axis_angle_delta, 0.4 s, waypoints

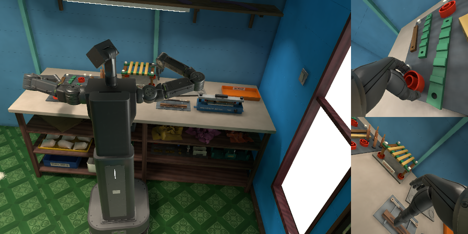R 451 -301 275, 0 0 -100, 100 0 0, 81, tips 13 -10 103, 18 89 104, 3 90 105, -11 90 102, -24 88 86. L 576 458 41, 1 0 -100, -86 -50 0, 50, tips 13 -8 105, 18 -70 106, 3 -71 106, -10 -66 102, -23 -67 91. Base. Camera -1251 -105 1184, 79 -16 -59, -14 -99 8

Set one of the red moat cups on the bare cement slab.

right position: 0.0 0.0 0.0; rotation: 0.23 -0.97 -0.01 0.1
left position: 0.0 0.1 8.9; gripper: 3.5; thumb: 0.1 -1.2 -0.1; index: 0.0 0.7 -0.1; middle: 0.0 0.5 -0.1; ring: 0.0 0.2 0.0; little: 0.0 0.0 0.0
